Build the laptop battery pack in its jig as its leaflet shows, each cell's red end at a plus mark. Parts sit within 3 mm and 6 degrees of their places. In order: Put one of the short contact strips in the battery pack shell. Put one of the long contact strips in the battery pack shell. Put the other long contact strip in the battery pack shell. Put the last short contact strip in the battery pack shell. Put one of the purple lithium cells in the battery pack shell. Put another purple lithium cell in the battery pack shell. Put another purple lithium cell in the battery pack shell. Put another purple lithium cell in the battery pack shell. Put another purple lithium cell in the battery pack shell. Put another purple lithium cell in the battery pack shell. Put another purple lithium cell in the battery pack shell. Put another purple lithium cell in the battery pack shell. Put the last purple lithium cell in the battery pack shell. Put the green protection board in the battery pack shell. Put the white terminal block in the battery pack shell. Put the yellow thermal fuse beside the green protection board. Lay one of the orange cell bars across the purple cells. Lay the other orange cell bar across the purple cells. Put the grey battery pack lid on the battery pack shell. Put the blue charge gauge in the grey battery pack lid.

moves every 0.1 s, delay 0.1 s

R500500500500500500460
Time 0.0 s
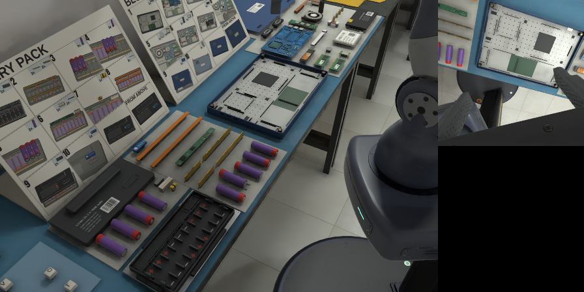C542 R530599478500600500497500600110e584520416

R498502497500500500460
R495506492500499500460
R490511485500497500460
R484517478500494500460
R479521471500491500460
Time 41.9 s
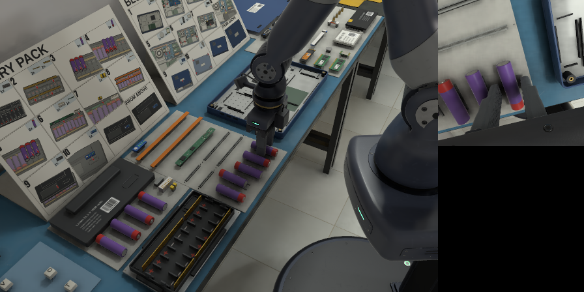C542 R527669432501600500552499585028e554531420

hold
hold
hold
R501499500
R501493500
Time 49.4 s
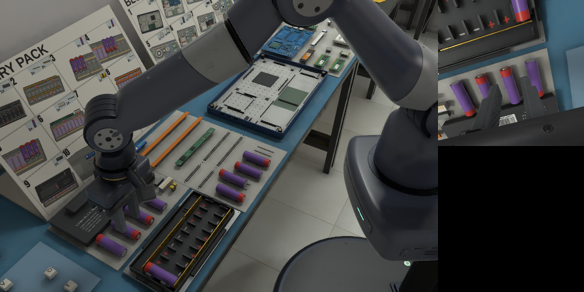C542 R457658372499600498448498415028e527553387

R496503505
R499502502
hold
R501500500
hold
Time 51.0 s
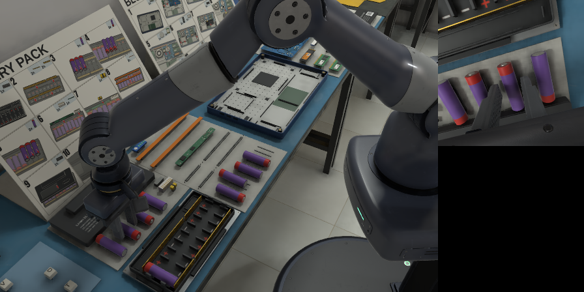C542 R454669375500600500448500415028e522560388

hold
R501499500500500500500
hold
R500498500
R500492501
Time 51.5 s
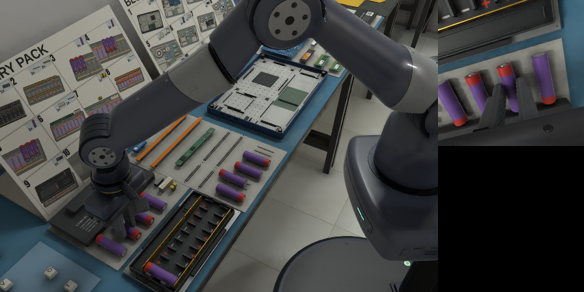C542 R454669375500600500448500414017e521560387

R501486501500501500500
R503481499500508500500
R506480496501517499500
R509483494501527497500
R510488494501533497500
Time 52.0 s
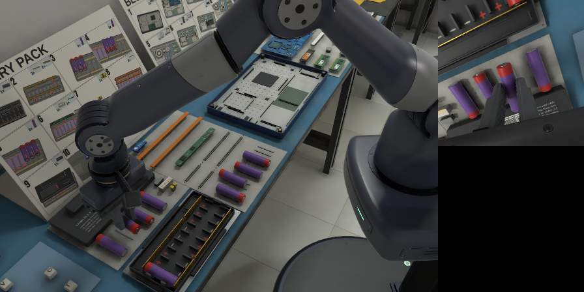C542 R456661374501600501434502425017e524556387

R510491494500536497500
R511494493500536496500
R512496492500537496500
R511496492499537497500
R511497492499536497500
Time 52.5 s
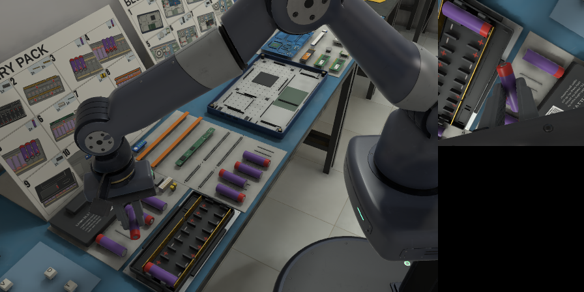C542 R461658370508600498402507484017e526554386

R510498492498536497500
R510499492498537497500
R509498494498537497500
R509498493497537498500
R510499493496536499500
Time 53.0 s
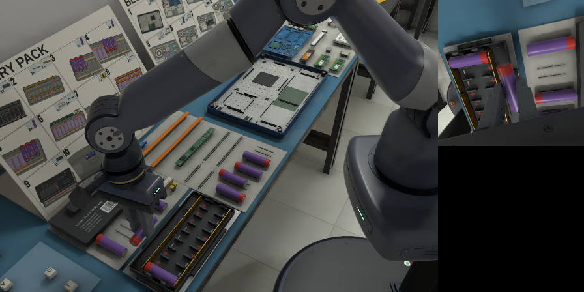C542 R466657365509599489414513550017e528551386

R510499493496536499500
R509499493497536499500
R509499493497536500500
R509499492496537500500
R509499492496537500500
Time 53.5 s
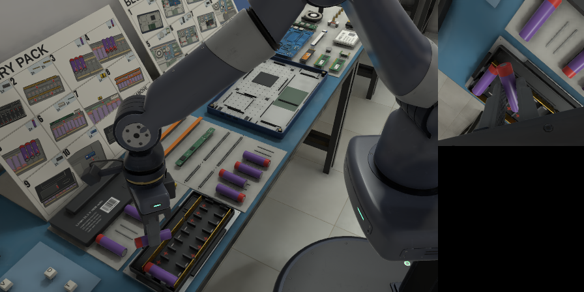C542 R470658361498598480465518592017e534545387

R509500492497537501500
R509500492497536502500
R509501492497535502500
R509501493498531502500
R508502494498525502500
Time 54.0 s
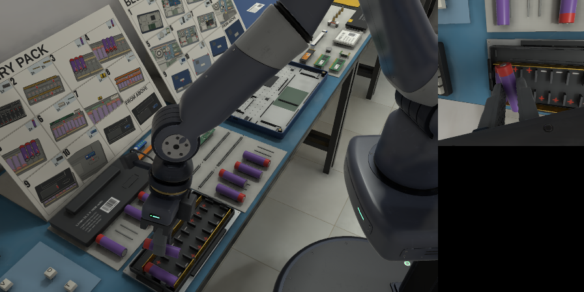C542 R475658356482596481530524592017e540540385

R506503496499517501500
R504505497499510500500
R502505499500505500500
R501503500
R501501501
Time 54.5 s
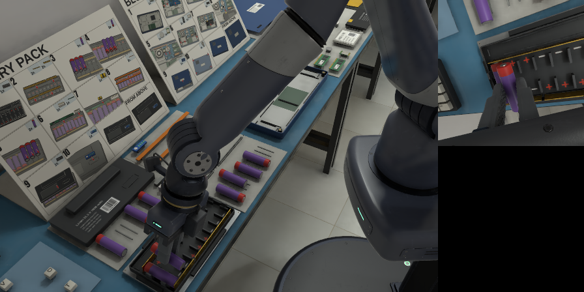C542 R477661354476596485550526582017e542539382

hold
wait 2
R500502500
R499504500499500499500
R500506501
R501506501
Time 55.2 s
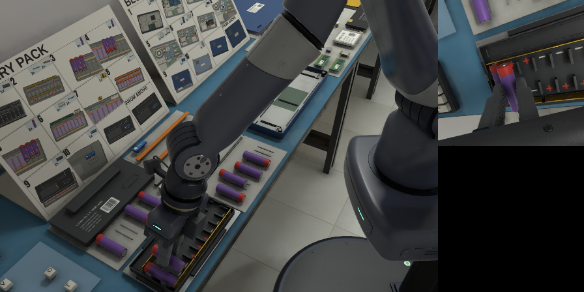C542 R477662354477596484550526582017e541540381

R501506500
R501505500
R501504501
R501503501
hold
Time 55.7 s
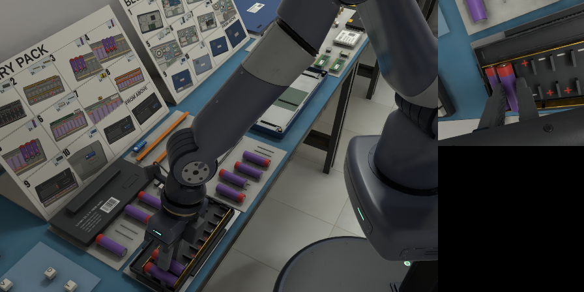C542 R477665354477596484551526582017e539542381

R501500500
R501500500
R501500500500500500514
R501500501500500500504
hold
hold
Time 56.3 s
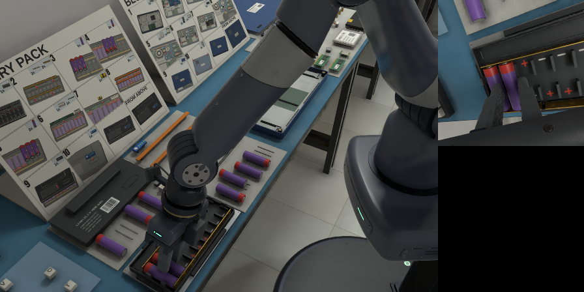C542 R477666354477596484551526582021e539542381

hold
R502495501
R502490503
R498483508501500499500
R490479513502499497500
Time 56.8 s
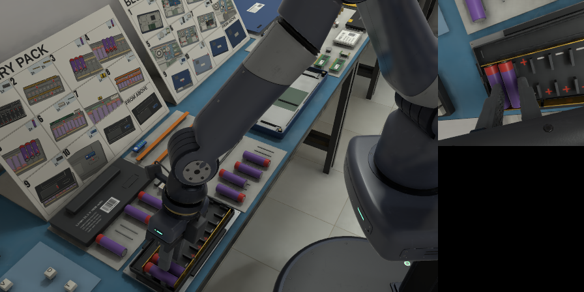C542 R477664354477596484551526582021e540541381

R475484516504499494500
R463492517507500491507
R458498517508500489500
R460500516507500490500
R466501513506500493500
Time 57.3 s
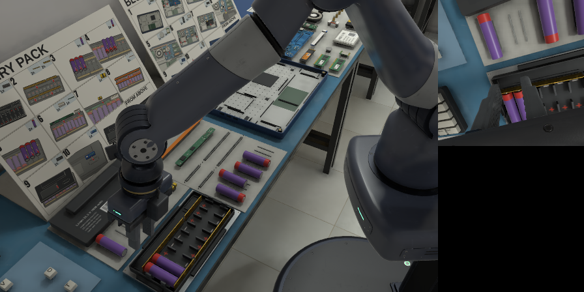C542 R463658362490599493552511585028e533547384

R473502509504499495500
R482503505502499497500
R489505503501500498500
R494504501
R498502500
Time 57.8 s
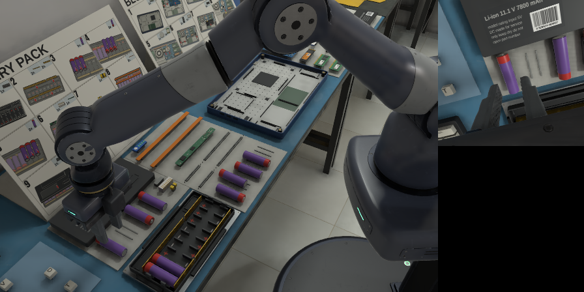C542 R449660366500600499552500585028e522561384

R500500500
hold
hold
hold
R500502500
R500507500
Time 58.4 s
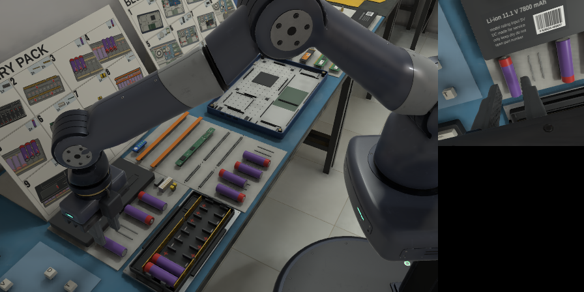C542 R448661366500600500552500585028e521562384

R501513499
R502516499
R502514500
R501510501
R501505501
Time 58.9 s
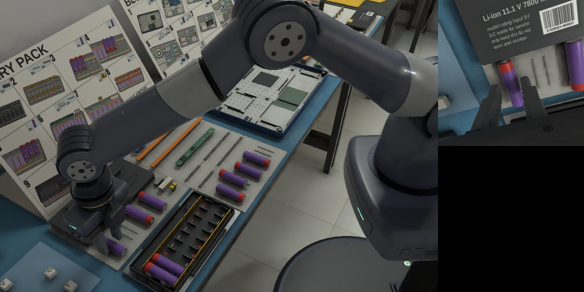C542 R449668366500600500552500585028e519565383

hold
R501500501
R501500501501500501472
R501500501
R501499501500500500500
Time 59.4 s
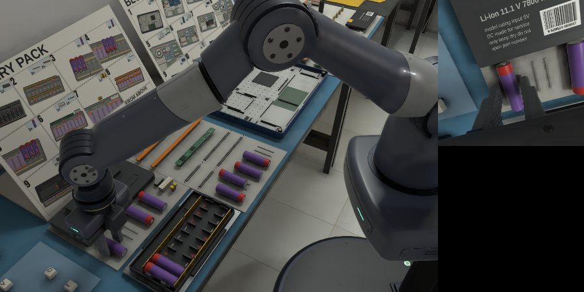C542 R449669366500600500552500585021e519566383

hold
R500498501
R500494500
R501487500
R507478499499500502500
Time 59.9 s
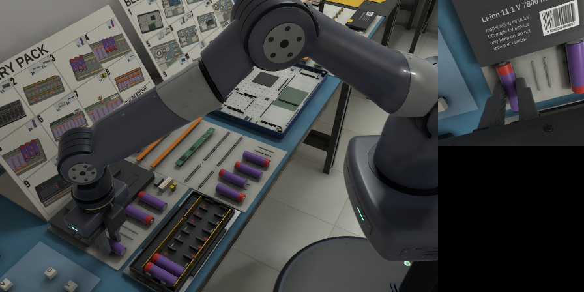C542 R448668366500600500552500585017e519566383

R516473497497500503500
R529477494495500506500
R540485492494500509500
R544493491493501510500
R543498490493501510500
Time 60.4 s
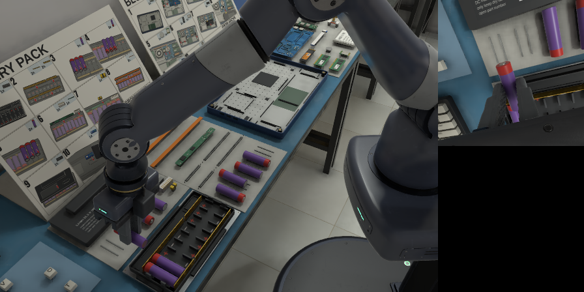C542 R462658363488599492552512585017e531549384

R539501491494501508500
R533502493496500506500
R521505497498500504500
R512507499
R506506500499500500500
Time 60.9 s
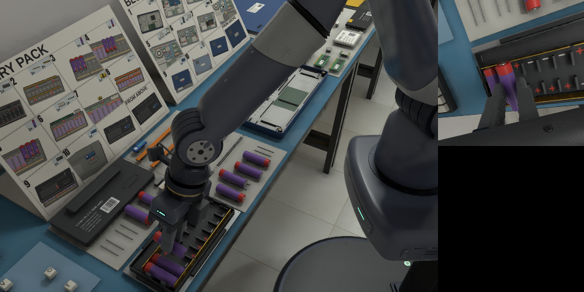C542 R479659359476596485550525583017e544538384

R502504501
hold
hold
hold
R501502500
R501505500
